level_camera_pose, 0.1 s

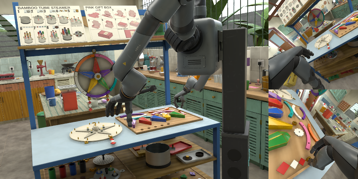R 328 508 1924, 0 100 -1, -87 0 49, 19, tips 17 29 124, 25 65 125, 6 64 125, -13 40 66. L -72 297 992, -11 98 17, 56 20 -80, 96, tips 17 13 122, 29 -106 123, 6 -107 125, -18 -107 121. Base. Camera 1381, -1 18 98, 100 7 0
R582627731500600499413500549019t500500500i500500500m500500500r500500500 L482574498489598517556520420096t500500500i500500500m500500500r500500500 B500500500

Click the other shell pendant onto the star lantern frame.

R582629731500600500413500549019i500501500
